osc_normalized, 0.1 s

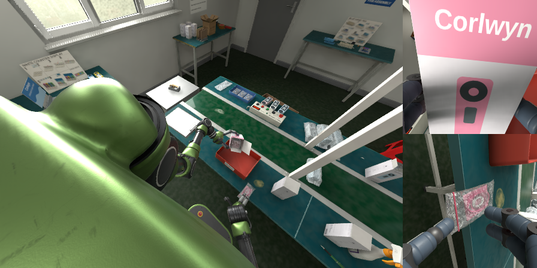R 363 -29 39, 78 -1 -63, 63 1 78, 36, tips 0 -27 146, 12 26 147, -12 26 147. L 591 229 179, 61 -78 -10, -59 -37 -72, 65, tips 0 41 145, 12 -41 147, -12 -41 147. Base. Camera 84 51 946, 41 40 -82, 70 -71 0

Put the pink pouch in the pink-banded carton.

[0.006, 0.002, -0.045, 0.002, -0.078, 0.004, 0.42, 0.000, 0.000, 0.000, 0.000, 0.000, 0.000, 0.000, 0.000, 0.000, 0.000, 0.000, 0.000, 0.000, 0.000, 0.000, 0.20, 0.000, 0.000, 0.000, 0.000, 0.000, 0.000, 0.000, 0.000, 0.000, 0.000, 0.000, 0.000]
